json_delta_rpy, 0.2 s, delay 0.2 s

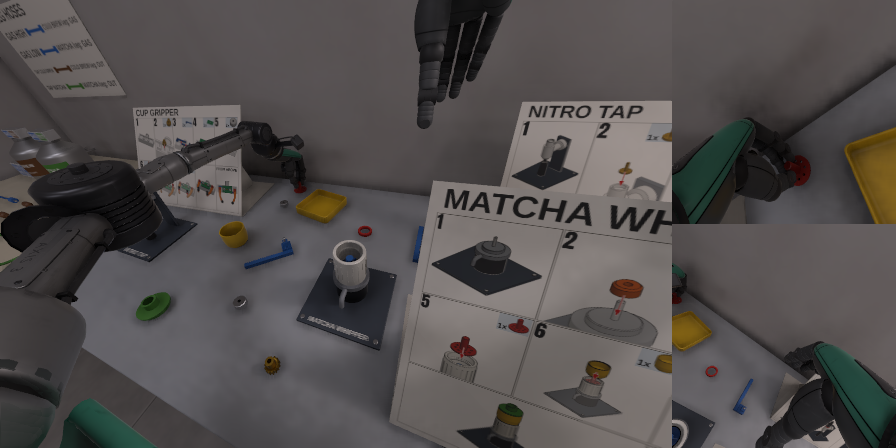R 513 45 1131, 0 0 -100, 100 0 0, 96, tips 15 -12 123, 21 106 124, 4 106 125, -13 107 122, -28 104 102. L 735 416 849, 1 0 -100, -100 -1 -1, 4, tips 15 -36 124, 23 -60 126, 6 -51 125, -10 -40 66, -21 -39 59. Base. Head 22 27. Camera 193 34 1202, 69 33 -64, 36 -93 -9

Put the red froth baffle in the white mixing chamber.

{"left": {"position": {"x": -23.7, "y": -21.1, "z": 28.4}, "rotation": {"roll": 0.1, "pitch": 0.0, "yaw": -5.3}, "grip": 0.00, "thumb": {"thumb_x": 0.9, "thumb_y": -6.3, "thumb_z": -2.8}, "index": {"index_x": 0.0, "index_y": 4.1, "index_z": -1.2}, "middle": {"middle_x": -1.0, "middle_y": 3.3, "middle_z": -2.0}, "ring": {"ring_x": 0.0, "ring_y": 0.0, "ring_z": -1.0}, "little": {"little_x": 0.0, "little_y": 0.0, "little_z": -1.9}}}
